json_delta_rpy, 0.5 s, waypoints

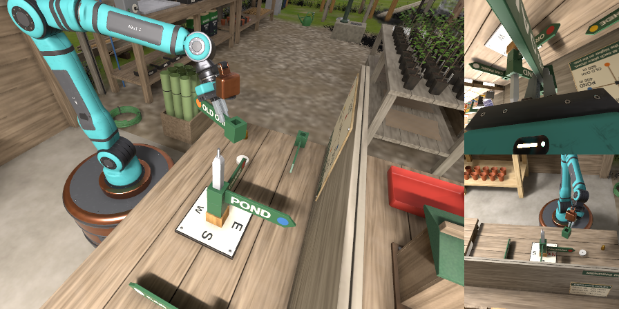R 581 199 283, 56 -9 -83, 16 99 0, 8. Camera 1012 -281 712, -46 57 -68, 75 66 5

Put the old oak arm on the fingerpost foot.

{"arm": {"position": {"x": 47.2, "y": -44.4, "z": 62.3}, "rotation": {"roll": 0.0, "pitch": -0.6, "yaw": 37.1}, "grip": 0.00}}
